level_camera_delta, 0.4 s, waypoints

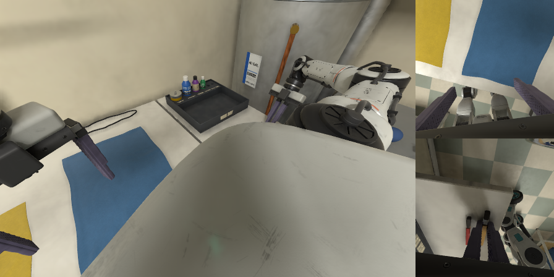R 268 460 535, -38 87 -32, 64 0 -77, 12. L -235 276 113, 0 100 0, 46 0 89, 128. Base. Head -63 45. Camera 477, 0 71 70, 100 0 0

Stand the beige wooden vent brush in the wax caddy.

R491475503503497500488 L500500500 B500500500
